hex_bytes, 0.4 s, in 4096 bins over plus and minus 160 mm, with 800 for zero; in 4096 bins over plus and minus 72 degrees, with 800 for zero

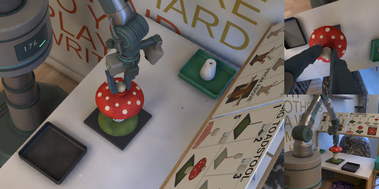R 41 1103 740, 0 100 0, 90 0 43, 30. Camera 1317, 7 84 54, 100 -8 0

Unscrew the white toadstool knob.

88B7B87FD80780724FC90
